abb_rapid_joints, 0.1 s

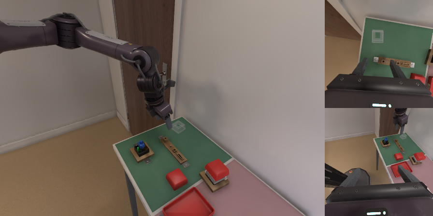R joints 17 89 -27 136 -43 20 -129, 360 -138 220, 12 75 -65, 99 -7 10, 110. L joints 84 45 -97 89 -69 -19 -33, 583 244 101, 30 8 -95, 26 -96 0, 66. Torso joints 807. Camera 373 -240 529, 32 76 -56, 93 -37 2
T_ROB_R: MoveAbsJ [17.1,88.9,-26.7,135.6,-42.8,20.1,-128.6], vmax, fine, tool0;
T_ROB_R: g_MoveTo 110.0;
T_ROB_L: MoveAbsJ [84.5,44.5,-97.2,88.5,-68.7,-19.4,-32.8], vmax, fine, tool0;
T_ROB_L: g_MoveTo 65.8;
Set_torso [807.0];

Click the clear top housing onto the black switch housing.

T_ROB_R: MoveAbsJ [16.9,89.0,-26.8,135.5,-42.6,20.1,-128.7], vmax, fine, tool0;
T_ROB_L: MoveAbsJ [84.5,39.8,-97.8,75.5,-65.9,-16.3,-39.2], vmax, fine, tool0;
Set_torso [808.2];
